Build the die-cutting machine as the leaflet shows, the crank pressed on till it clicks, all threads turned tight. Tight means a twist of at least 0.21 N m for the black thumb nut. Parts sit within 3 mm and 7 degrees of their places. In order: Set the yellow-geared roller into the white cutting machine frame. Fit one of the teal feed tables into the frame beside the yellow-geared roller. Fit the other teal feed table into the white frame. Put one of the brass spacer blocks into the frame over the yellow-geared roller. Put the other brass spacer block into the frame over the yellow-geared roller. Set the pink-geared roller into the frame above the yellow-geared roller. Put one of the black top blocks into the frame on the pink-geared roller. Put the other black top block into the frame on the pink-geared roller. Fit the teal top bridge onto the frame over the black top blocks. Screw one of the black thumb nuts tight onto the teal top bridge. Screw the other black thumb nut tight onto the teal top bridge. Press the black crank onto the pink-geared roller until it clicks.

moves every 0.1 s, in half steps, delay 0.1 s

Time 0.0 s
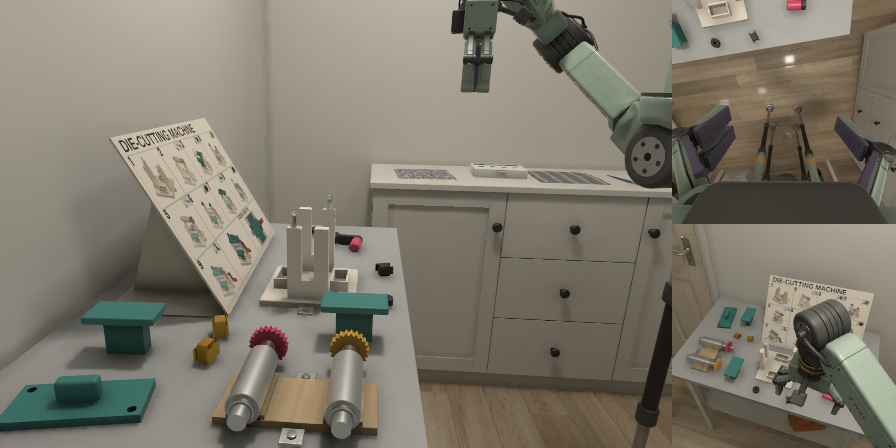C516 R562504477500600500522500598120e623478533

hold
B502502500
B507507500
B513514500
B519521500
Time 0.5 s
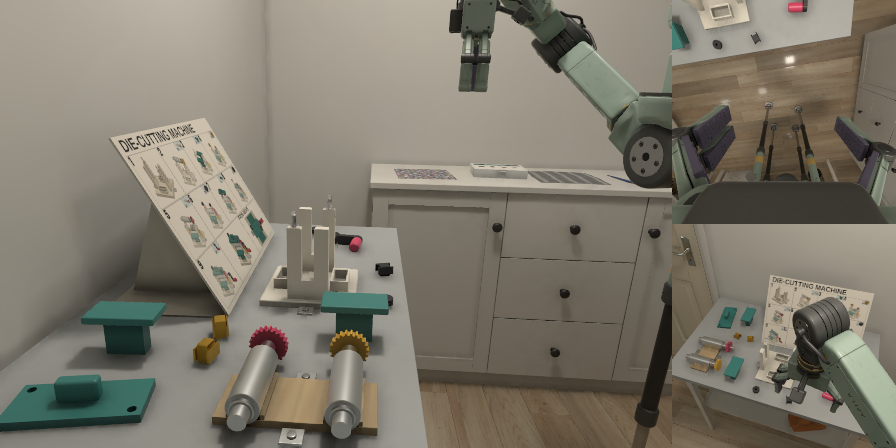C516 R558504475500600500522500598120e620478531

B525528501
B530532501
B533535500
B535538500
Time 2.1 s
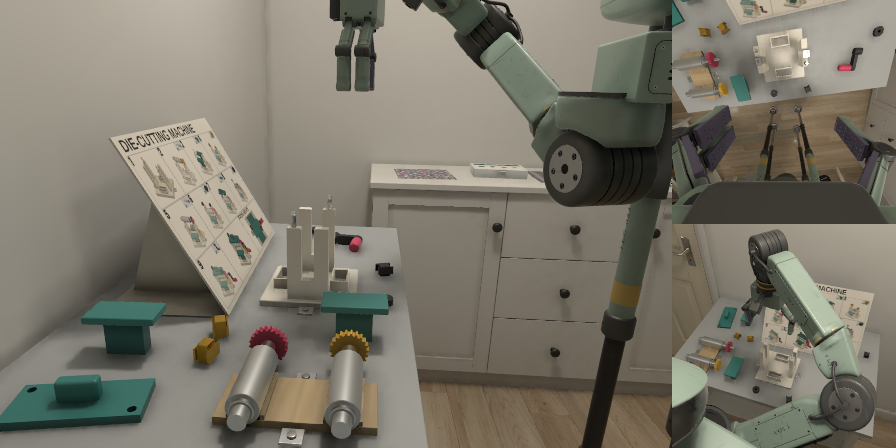C516 R510504441500600500522500598120e571478497

hold
hold
R499514483500510500460
R497530462500520500460e480504495
R495544439500532500460e450522496
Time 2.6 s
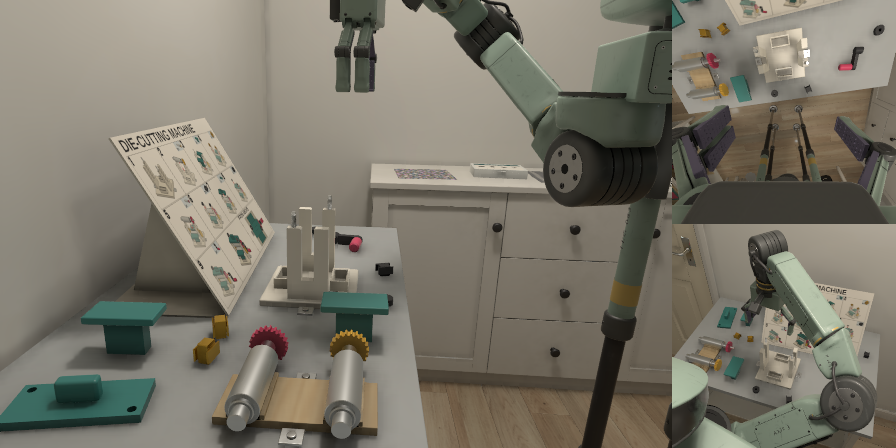C516 R509506438500600500527500596118e569478496

R495556425500540500460e439524491
R494564417500544500460e432524482
R495562415500546500466e427528477
R495564415497546500500e425532473
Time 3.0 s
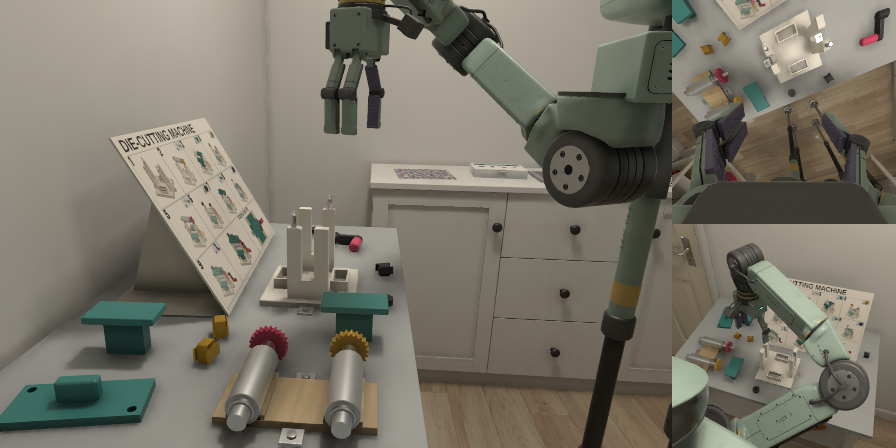C516 R508518421500600501554499584086e554484492

R495566412499546501500e429526466
R495564412499546501500e427526459
R494562414499546501500e427530453
R495564415497546500500e432528447
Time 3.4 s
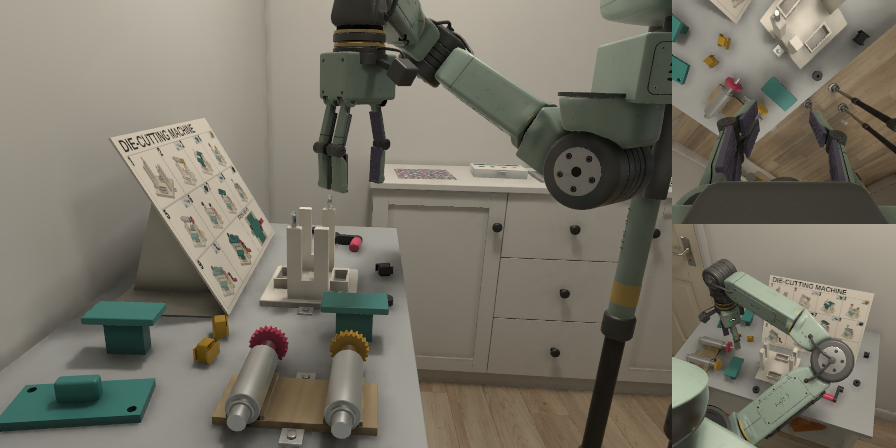C516 R507534400500600501583500556066e537489483

R495566412497548500500e433530443
R494566411499548501500e436530437
R493564415500546500500e438536434
R494564414497546500500e442540429
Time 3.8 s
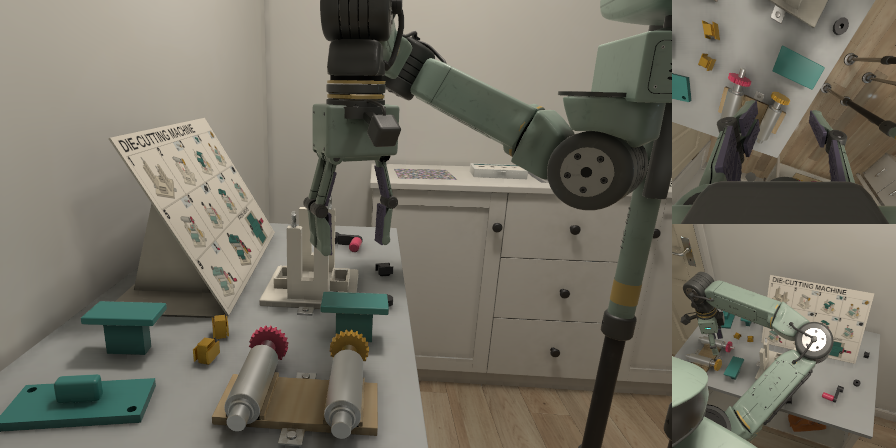C516 R506547383500600501596500528066e523496469

R494562417499544501500e455526430
R495554431499540501500
R495542452499530501500
R496532475499516501500
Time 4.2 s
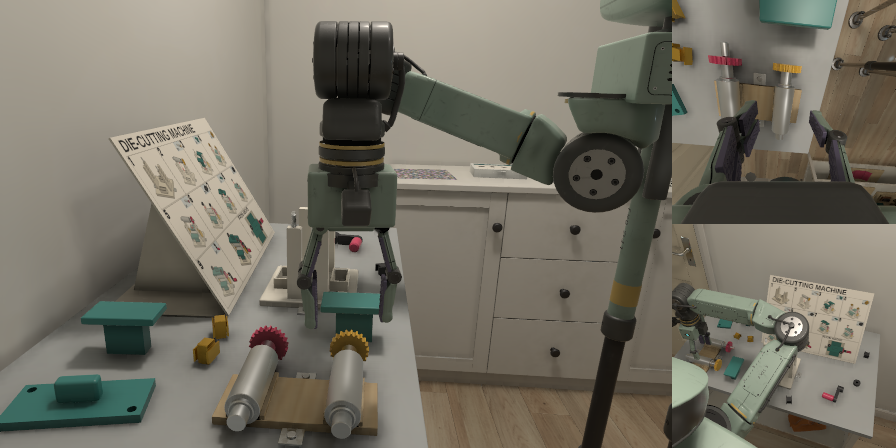C516 R505560367500600501600500497066e515500455

R498524490
R498516496
R499510499
hold
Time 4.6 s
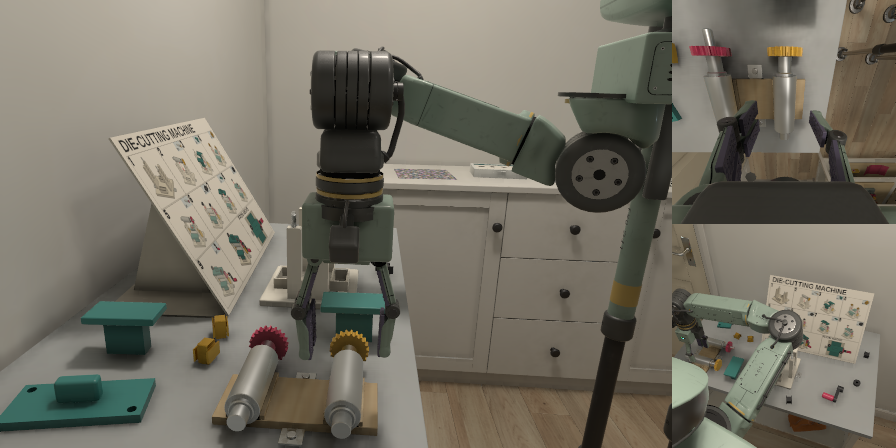C516 R504565364500600501600500493066e514501454

hold
hold
R501518501
R501538501
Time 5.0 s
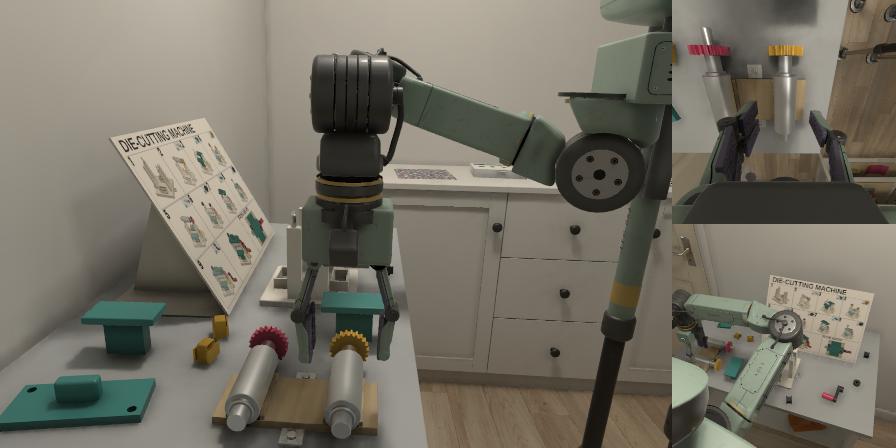C516 R504567364500600500600500493066e514502454

R500546500
R500544500500500500460
R500532500
R500520500
